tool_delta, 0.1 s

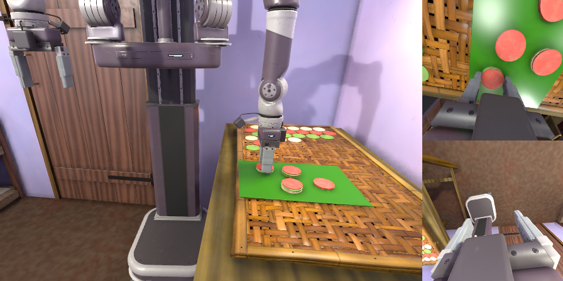R -412 76 584, 0 100 0, -100 0 2, 94. L 166 314 611, 0 100 0, -9 0 -100, 51. Base. Camera 377, 0 37 93, 100 -1 0

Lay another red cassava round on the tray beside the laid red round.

R500500500500500500500 L501497491500500500499 B500500500
